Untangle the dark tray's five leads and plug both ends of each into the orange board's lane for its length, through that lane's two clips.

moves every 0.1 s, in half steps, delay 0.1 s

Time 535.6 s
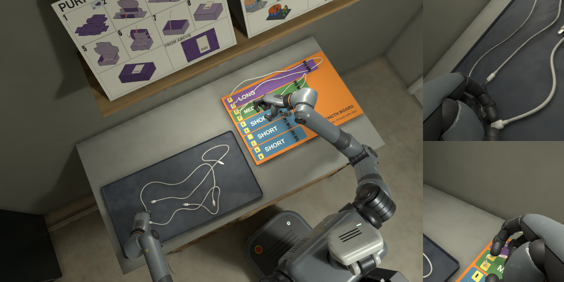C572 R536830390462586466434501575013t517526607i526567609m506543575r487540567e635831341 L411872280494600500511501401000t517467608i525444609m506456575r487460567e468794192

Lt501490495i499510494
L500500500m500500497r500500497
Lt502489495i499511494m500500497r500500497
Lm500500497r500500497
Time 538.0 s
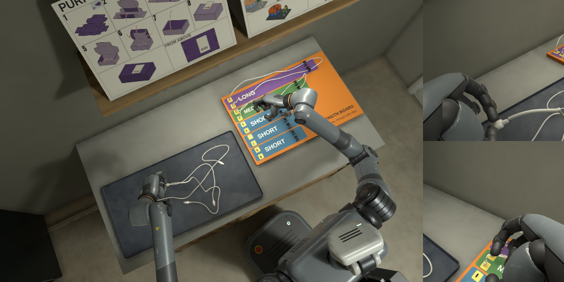C572 R536830390463586466434501575013t517526607i526567609m506543575r487540567e635830341 L442813314533594511536499407000t517466607i525445609m506455563r486458556e464779201

L580486577505488481500
L580498577505488481500
R498500500 L577508574505488481500
R487498495506490508500 L575516567504488482500
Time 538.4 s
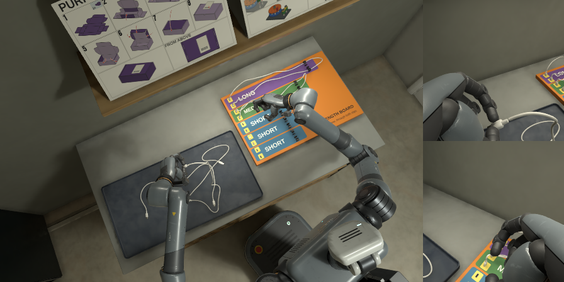C572 R536830390463586466434501575013t517526607i526567609m506543575r487540567e635830341 L459809331545588517543495410000t517466607i525445609m506455563r486458556e461783212

R474496490513478513500 L570524560504490484500e500522545
R462496485520470519500 L567530555504492484500
R455496483525464524500 L564538552504490484500
R451494482526460529500 L564544550503490486500
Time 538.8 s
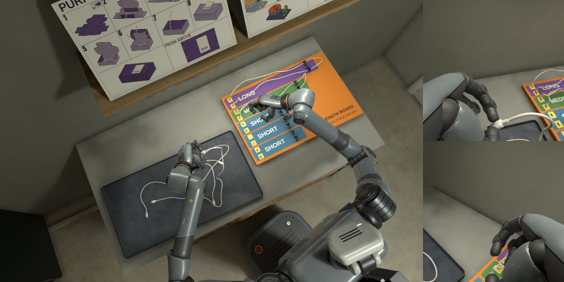C572 R531829388460586468424488564013t517526607i526567609m506543575r487540567e634831340 L476814345554581523549491413000t517466607i525445609m506455563r486458556e461789222

R451494482526458529500 L564546550503492486500
R451494482527458527500 L562548550503492486500
R451496482525460526500 L562548550503490486500
R453496483525462526500 L563548548503490486500
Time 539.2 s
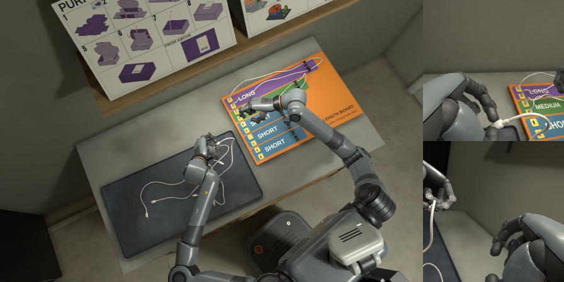C572 R519828384451583471414461533013t517526607i526567609m506543575r487540567e629832341 L490824356561574528554487417000t517466607i525445609m506455563r486458556e464798232

R455496483525464524500 L561546545503492486500
R464496487520470519500 L548538538502494490500e521532534
R476496490513478513500 L535526527504494493500
R489498495506488508500 L519512515
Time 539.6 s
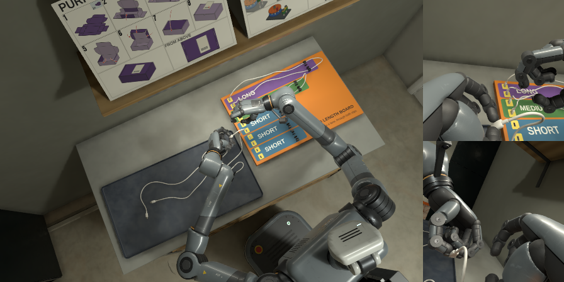C572 R509827381445578472418443502013t517526607i526567609m506543575r487540567e620831343 L503834366566568533557483420000t517466607i525445609m506455563r486458556e469807241

hold
L500498498500500500500
hold
hold
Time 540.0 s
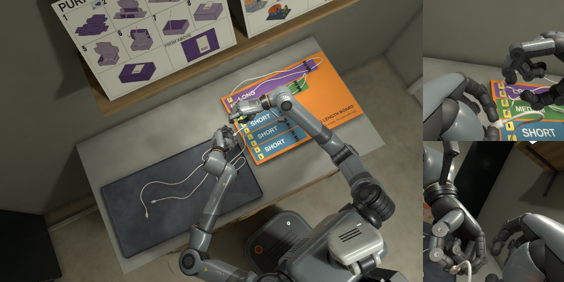C572 R508827380443577471420440496013t517526607i526567609m506543575r487540567e618831343 L505835368567566534558483420000t517466607i525445609m506455563r486458556e471809242

R500500500
hold
hold
hold
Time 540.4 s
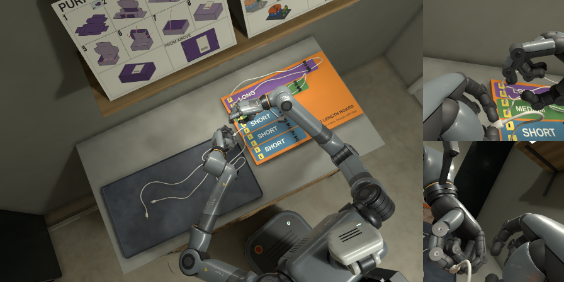C572 R508827380444577471420440496013t517526607i526567609m506543575r487540567e618831343 L505835368567566534558483420000t517466607i525445609m506455563r486458556e471809242

hold
hold
hold
hold
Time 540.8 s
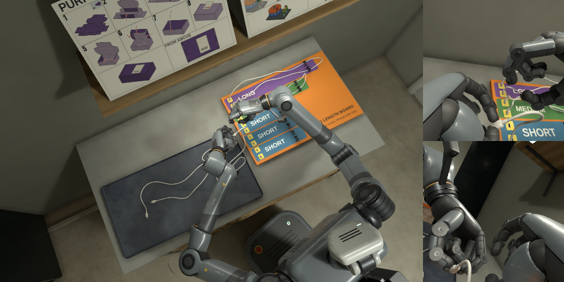C572 R508827380444577471420440496013t517526607i526567609m506543575r487540567e618831343 L505835368567566534558483420000t517466607i525445609m506455563r486458556e471809242

hold
R499510485496504499500i500499500
R496518472492506498500t500501500r500500499
R497518469492506498500t500504500i500496499m500500498r500500498
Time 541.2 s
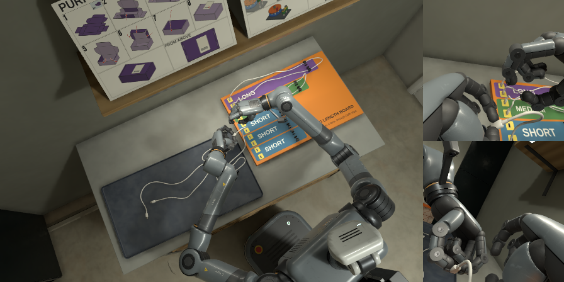C572 R508827380444577471420440497013t517526607i526567609m506543575r487540567e618832342 L505835368567566534558483420000t517466607i525445609m506455563r486458556e471809242

R501514469495504497500t500501500i500499500m500501500r500500499
R503510470i500501500r500500501
R504506474i500502501m500500501r500500501
R504502484
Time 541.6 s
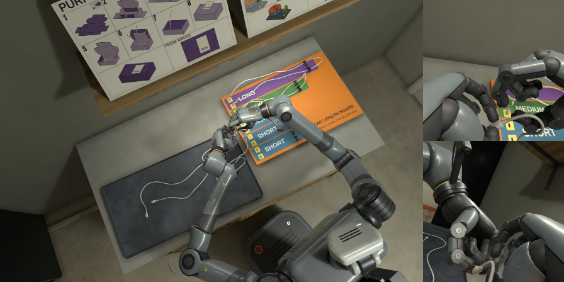C572 R508831372444577469419442503010t517528607i526565608m506544574r487540566e621835338 L505835368567566534558483420000t517466607i525445609m506455563r486458556e471809242

Lt502489496i499512493
R500500500
hold
hold
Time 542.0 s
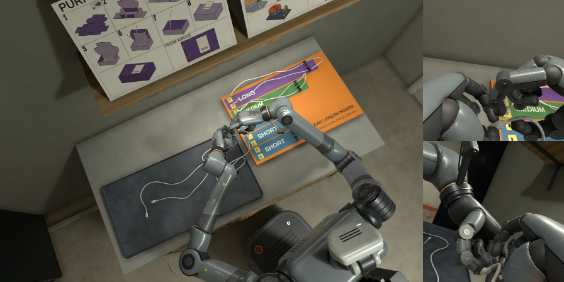C572 R508831370444577469419442503011t517527607i526566609m506544575r487540567e622836337 L505835368567566534558483420000t517466607i525445609m506455563r486458556e471809242

hold
R493506496501500504500t500502501i500498500
R487514493503502507500t500503499i499496498m500500499r500500499
Rt500501501i500498500m500500501r500500501
